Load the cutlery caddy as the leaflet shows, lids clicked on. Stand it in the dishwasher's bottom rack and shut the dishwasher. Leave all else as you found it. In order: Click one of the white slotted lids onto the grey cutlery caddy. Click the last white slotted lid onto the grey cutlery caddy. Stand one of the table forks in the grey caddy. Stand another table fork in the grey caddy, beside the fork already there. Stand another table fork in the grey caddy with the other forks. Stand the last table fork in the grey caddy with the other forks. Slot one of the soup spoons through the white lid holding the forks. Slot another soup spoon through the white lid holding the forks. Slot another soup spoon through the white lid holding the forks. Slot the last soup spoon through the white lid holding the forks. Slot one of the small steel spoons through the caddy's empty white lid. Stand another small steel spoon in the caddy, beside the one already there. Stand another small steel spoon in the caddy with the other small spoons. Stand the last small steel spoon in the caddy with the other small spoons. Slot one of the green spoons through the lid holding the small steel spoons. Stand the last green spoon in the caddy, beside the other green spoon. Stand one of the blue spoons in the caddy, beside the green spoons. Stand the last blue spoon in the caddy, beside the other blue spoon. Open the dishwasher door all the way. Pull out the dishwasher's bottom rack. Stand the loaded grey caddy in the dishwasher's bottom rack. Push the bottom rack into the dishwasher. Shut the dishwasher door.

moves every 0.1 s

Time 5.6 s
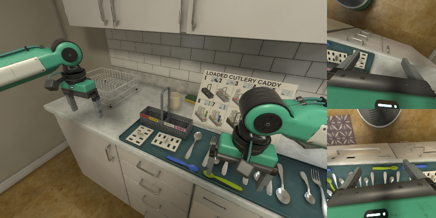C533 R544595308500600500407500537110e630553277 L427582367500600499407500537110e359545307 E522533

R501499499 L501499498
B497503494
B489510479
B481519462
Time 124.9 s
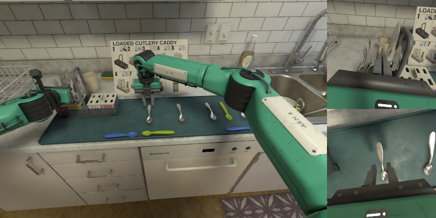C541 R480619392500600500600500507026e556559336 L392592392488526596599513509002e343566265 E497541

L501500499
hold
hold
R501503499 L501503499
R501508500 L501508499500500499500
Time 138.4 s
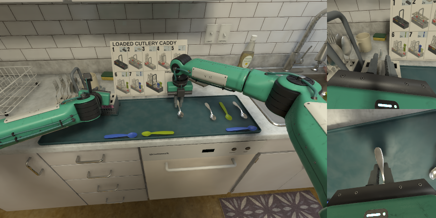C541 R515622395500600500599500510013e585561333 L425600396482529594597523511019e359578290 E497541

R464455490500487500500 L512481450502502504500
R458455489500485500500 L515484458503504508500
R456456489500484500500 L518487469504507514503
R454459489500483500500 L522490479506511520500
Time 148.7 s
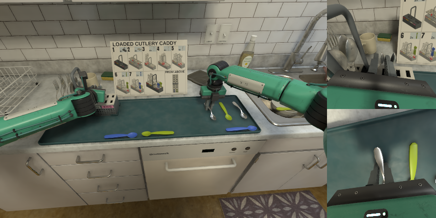C541 R557632399500600500600500507013e610566323 L415604406480530593596523513017e359578291 E497541

R500491499 L501497494
R499483498 L503494487
R492473497500498500500 L506488473
R481467495500496500500 L509483460
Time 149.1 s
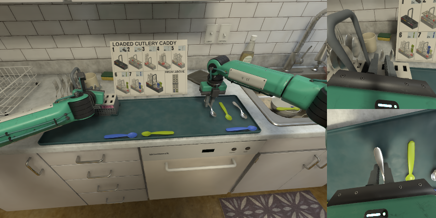C541 R554624398500600500600500509013e610563323 L417601398480530593596523513017e357577288 E497541

R464463493500493500500 L511481452501501501500
R451463490500490500500 L513481450502502503500
R445464490500489500500 L516484458503505509500
R443464490500488500500e462481516 L521487468504508514503
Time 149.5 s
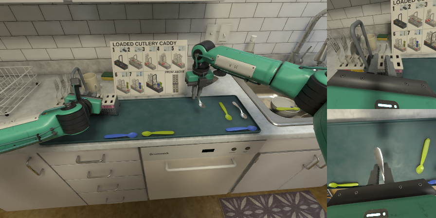C541 R534609395500600500597500523013e602556328 L424593380482525595594532509018e352575282 E497541

R443466490500488500500 L525490479506511519500
R443468489500488500500 L527492486508513523500e502497504
R442472489500488500500 L528493489509514525500e502495505
R440476489500488500500 L529493488509515525500
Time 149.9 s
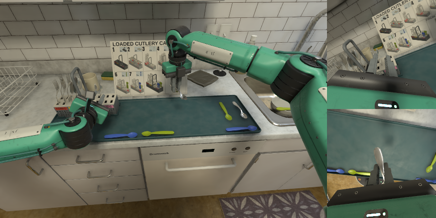C541 R508596391501600500592500540013e584549333 L435590374495511599579561497020e353573283 E497541

R439480489500487500500 L529494488508515525500
R438484488500487500500 L529495488508514525503
R437489488500487500500 L529495488509514525500
R437492488500487500500 L529495488509515525505
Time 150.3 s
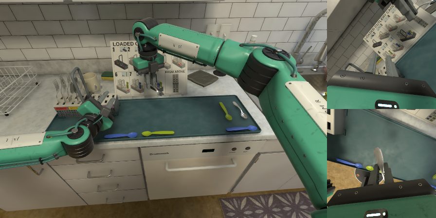C541 R481590386501600499582500557013e561545336 L447588369515500599550586492025e353572284 E497541

R438494488500487501500 L530495487508515525500
R443494489500488501500 L530496487508514524500
R458496491501491500500 L529497489508514523500
R474497494501494500500 L528497493507513521500e504483508
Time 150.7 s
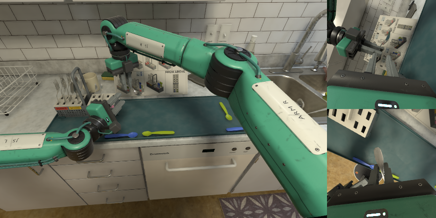C541 R460589382502600499572499569013e539544333 L459587365535498593515599496025e354568285 E497541

R489498497 L526497500505510517500e508486512
L523498508503507512500e510491514
L519499517502504506500e513494517
L515498523501501502500e515496519
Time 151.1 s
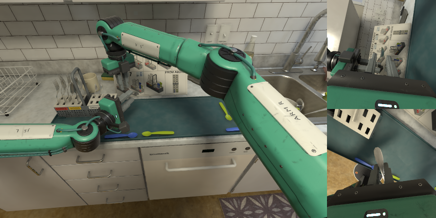C541 R458589382501600499571500570013e535544332 L468587370544499590500600500025e358563291 E497541

L511499520500500501500
L508499514
L505498507
hold
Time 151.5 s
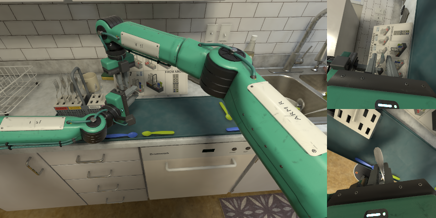C541 R458588382501600499571500570013e535543332 L470587376544500590500600500025e362562296 E497541

hold
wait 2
R503499499 L502499499
hold
L502499499
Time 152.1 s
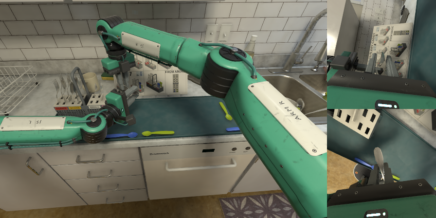C541 R458588382501600499571500570013e535543332 L471587376544500590500600500025e362562296 E497541

hold
hold
L501499499500500500475
hold
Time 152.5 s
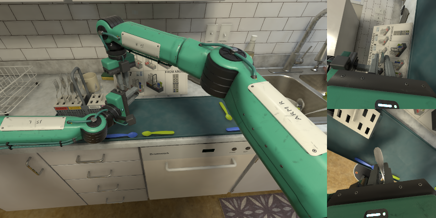C541 R458588382501600499571500570013e535543332 L471587376544500590500600500010e362562296 E497541

hold
hold
R502500498500500500519
hold
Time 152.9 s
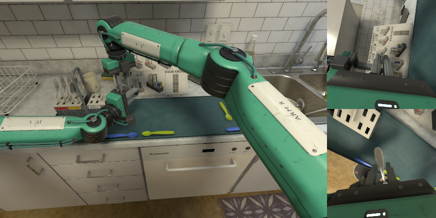C541 R458588382501600499571500570031e536543332 L471587376544500590500600500009e362562296 E497541

hold
hold
R501497499
R501489499
R504482499 L501499497500500499500
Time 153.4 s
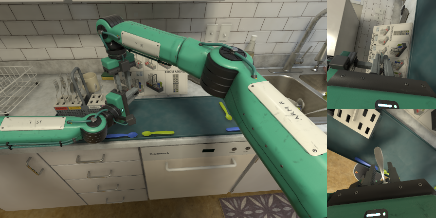C541 R458587382501600499571500570032e535543332 L471587376544500590500600500009e362562296 E497541

R520483503500503501500 L497499490498497495500
R539490507500506500497 L492498484496494489500
R556499512500508500500 L485496484494491482500
R564506514500509500500 L478493488492488477500
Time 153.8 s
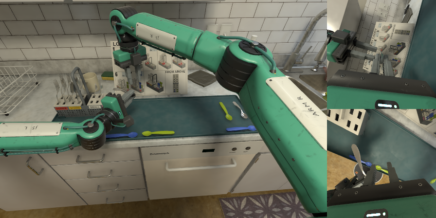C541 R472583386501600499576500565029e549541334 L467586371536499593516599495009e360566294 E497541

R567510515500510500500 L473492495491487474500
R567510514500510500500 L470491501491487474500
R566511514500510500500 L469490505492487474500
R565511513500510500497 L469489505492486474500
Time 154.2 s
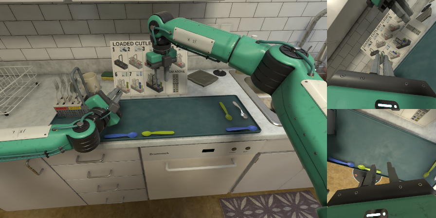C541 R500587392501600500585500553029e573544335 L454583371518501598554584489009e356570289 E497541

R566513512500509500500 L470490505491486474500
R566514510500509500500 L470491505491487475500
R567516508500510500500 L469492508491487475500
R566518507500510500500 L469493513491487475500e497495496
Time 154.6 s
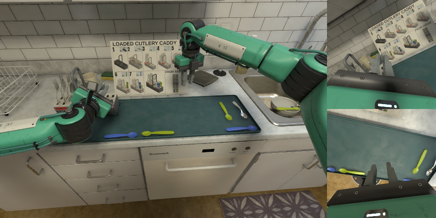C541 R528594397500600500592500540026e593548331 L440579374500511599583556494009e354571285 E497541

R565520505500509500500 L468495524492488477500
R565521504500509500500 L467498533493489479500
R565523502500510500500 L469502538493491481500
R565524501500510500500 L474504538495492485500
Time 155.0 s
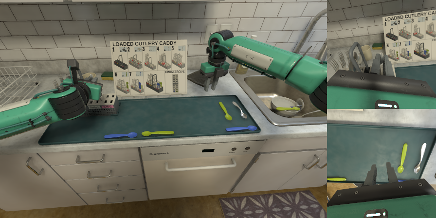C541 R556604400500600499596500527026e610553324 L426579387490524596596526504009e353570284 E497541

R564524500500509500500e530509481 L485508527497495492500
R563524500500509500500 L495514515
R561522500501509500500 L500516506
R556521500501508500500 L501515501
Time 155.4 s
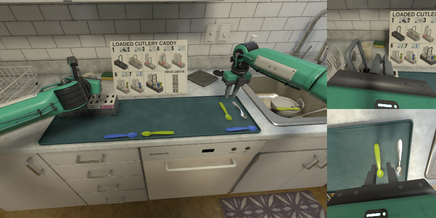C541 R582614400500600500599500513026e622558315 L422585395487528595598519508009e355572286 E497541

R543516500500506500500 L500511499
R527509500500504499500 L500508499
R512503499500502499500 L499503499
hold
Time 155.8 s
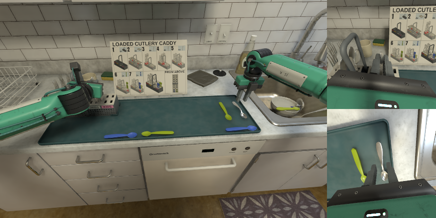C541 R596619400500600500600500507026e626560312 L422589395487528595598519508009e355574286 E497541

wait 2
R500499499
hold
R499499499 L499499499
R498499499
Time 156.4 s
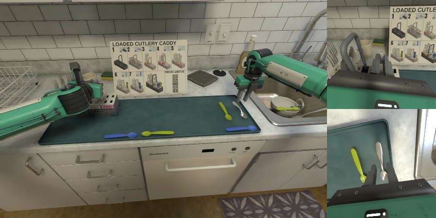C541 R596619400500600500600500507026e626560312 L422589395487528595598519508009e355574286 E497541

hold
hold
hold
R499503499 L499504499
R499508500 L499510499
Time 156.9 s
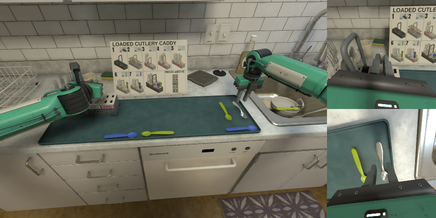C541 R595620401500600500600500507026e626560312 L422589395487528595598519508009e355574286 E497541

R499514501 L500516499
R499517502 L501521499
R499519501 L502522499501500502500
R499518499 L502521498501500503500
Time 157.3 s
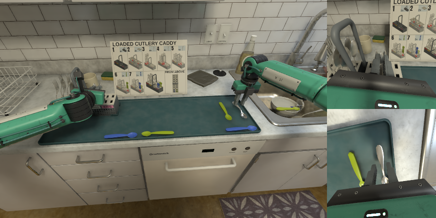C541 R595627402500600500600500507026e625563313 L422598395487527595598520508009e355578286 E497541

R500513499 L502516498501500502500
R500508499 L502511499
R500503498 L501505499500500501500
hold
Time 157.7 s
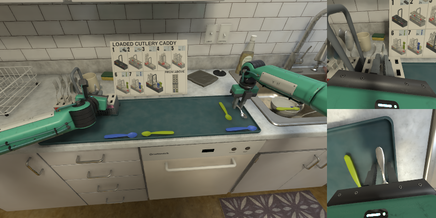C541 R595632401500600500600500507026e624565313 L423603395486526596597523508009e356581286 E497541

R500499499
R500499499501500500491
hold
hold
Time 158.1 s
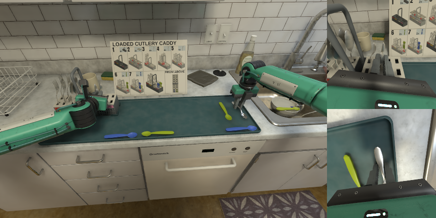C541 R595632401500600500600500507017e625565313 L423603395486526595597523508009e356581286 E497541

hold
R499499499500500500496 L500499499500500500510
hold
R500499499500500500494 L501499499
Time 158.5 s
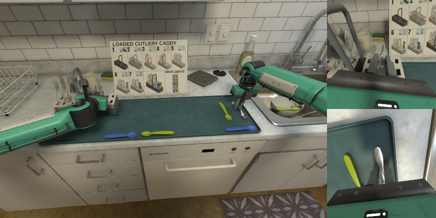C541 R595632401500600500600500507014e625566313 L423603395486527595597523508019e356581286 E497541

hold
L502499499
hold
hold
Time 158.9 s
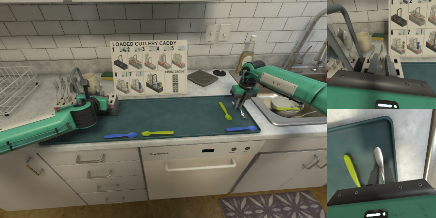C541 R595632401500600500600500507013e625566313 L423603395486526595597523508019e357581287 E497541

hold
hold
R500492499 L500498496
R498484499 L501496491
R492475497500499500500 L502493483
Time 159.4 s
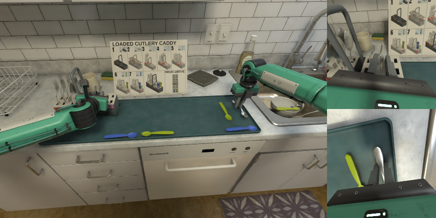C541 R595629402500600500600500507013e625564313 L424603394486527595597523508019e356581286 E497541

R482470495500497500500 L503490475
R465469494500495500500 L505488467501501501500
R450471492500493500500 L507486464502502504500e491492490
R443472491500491500500e480487515 L511488472504505509500e496494495
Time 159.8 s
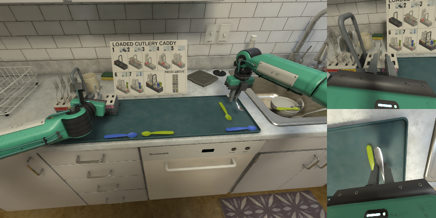C541 R581617400500600501599500514013e622560315 L426598381487525596597525506019e353579282 E497541

R441473491499491500500e477486516 L516490482505507515503
R441473491499491500500 L519492488506509519500
R442473491500491500500 L520492490507510520500
R441473491500491500500 L520493490507511520500
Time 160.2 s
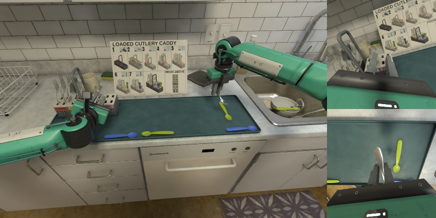C541 R556606396500600500596500527013e613554322 L434595375495514599587549498022e353577282 E497541

R441475490500491501500 L520493490507511520500
R440477490500491501500 L521492490507511520500
R440480490500491500500 L521493490507510520500
R440483490500491500500 L521494490507510520500
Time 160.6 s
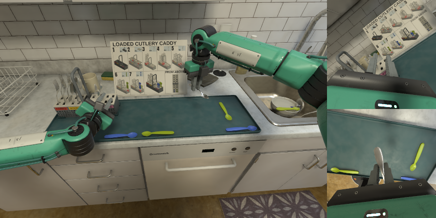C541 R531596392500600500592500540013e599549329 L442592372507505600568573491022e353576283 E497541

R439485490500491500500 L521494490507511520503
R438488491500491500500 L521493489507511520500
R437491490500491500500 L521494489507511520500
R437493489501490501500 L521494489507511520500e502488504
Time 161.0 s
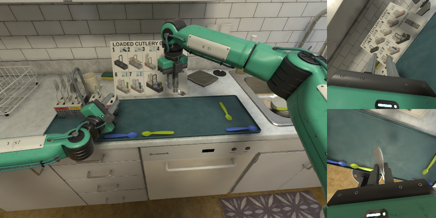C541 R504591389501600499586500552013e579546334 L451590368523499597542590491025e353573283 E497541

R437494489501490501500 L522494489507510520500e502486506
R438495490500490500500 L522494490507510519500
R438496490500491500500 L521495493506510518500
R440496490501491501500 L518496498505508515500
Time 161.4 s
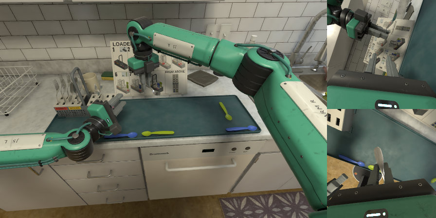C541 R477589385500600499577500564013e555545335 L460588364537499593513599496025e354567285 E497541

R446496491501491501500 L517497503504506512500
R462497493501494500500 L517498509502504507500
R476498495500496500500 L516498514501503504500
R490498498 L514499518501501502500e512491517
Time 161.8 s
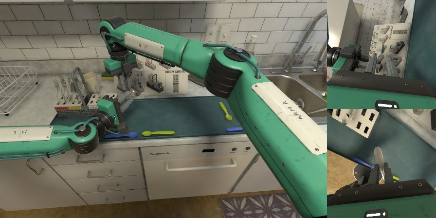C541 R459589382500600500571500571013e538544333 L467587368544500590501600499025e358564291 E497541

L512499519e515485519
L509498515
L506498509
L503499503
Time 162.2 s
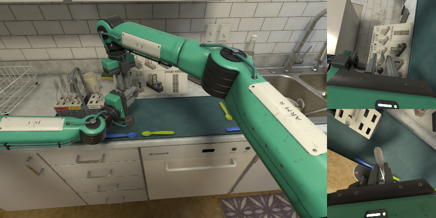C541 R458588382500600500570500571013e536544332 L470587375543500590500600500025e362560296 E497541

hold
L501499499
hold
hold
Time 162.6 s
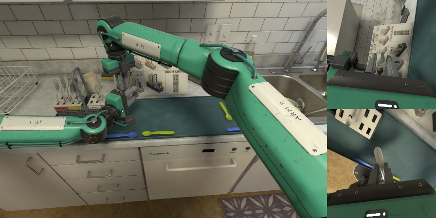C541 R458588382500600500570500571013e536544332 L470587375544500590500600500025e363560297 E497541

hold
R502499498 L502499499
R503499498
hold
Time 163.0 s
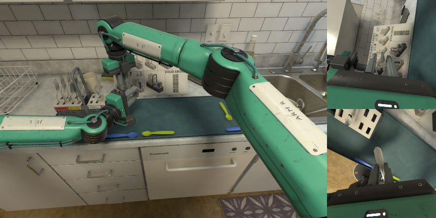C541 R458588382500600500570500571013e536544332 L471587375544500590500600500025e363560297 E497541

L502499499
hold
hold
L501499499500500500475
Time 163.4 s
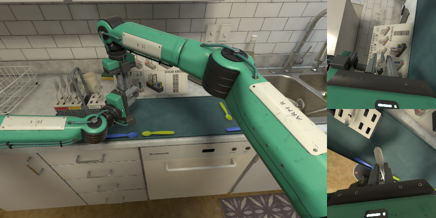C541 R458588382500600500570500571013e537544332 L471587376544500590501600500024e363560297 E497541

hold
hold
hold
R502499499500500500519
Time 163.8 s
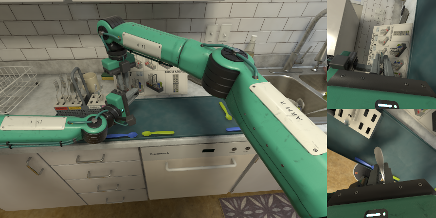C541 R458588382500600500570500571014e537544332 L471587376544500590501600500009e363560297 E497541

hold
hold
hold
R501494498
R501485498
